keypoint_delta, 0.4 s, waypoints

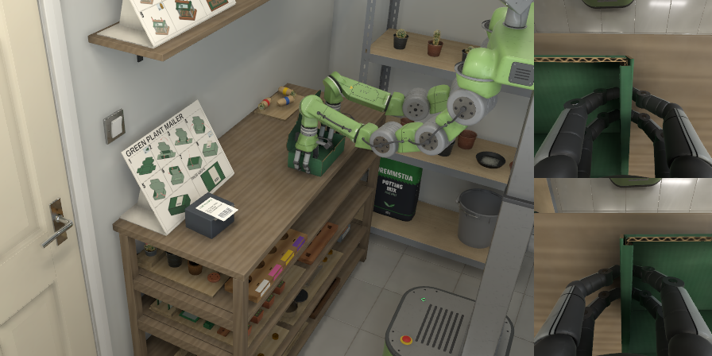R 274 1288 2231, -2 100 1, -45 0 -89, 6, tips 19 -8 145, 18 14 145, -18 13 145, -18 -8 144. L 173 1290 2045, -2 100 0, -49 -1 -87, 6, tips 19 11 145, 18 -10 144, -18 -9 144, -18 12 144. Base. Camera 1306, 1 55 84, 100 -2 0

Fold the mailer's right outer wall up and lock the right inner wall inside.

R501498499497500496502500505t500501500i500499500m500499500r500501500 L500499501502500503498500496t500501500i500501500m500501500r500499500 B500500500
